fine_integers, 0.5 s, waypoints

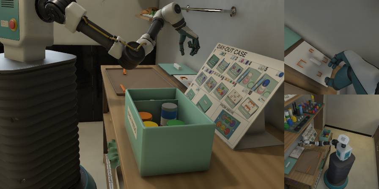R 510 -551 966, -1 -1 -100, 67 -74 0, 32, tips 15 23 125, 23 70 126, 6 71 125, -10 40 66, -22 39 60. Base. Camera -698 -994 1186, 81 47 -34, 51 -86 4
50953,-55054,96622,29292,11273,-216,3174,1487,2339,12453,2329,6956,12556,589,7070,12534,-978,4019,6591,-2165,3901,5957,0,0,0

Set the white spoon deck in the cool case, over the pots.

59009,-58458,85883,29262,11410,-25,3218,1508,2367,12464,2328,6976,12559,587,7089,12540,-1029,4019,6599,-2092,3901,5957,-8,-3,-4
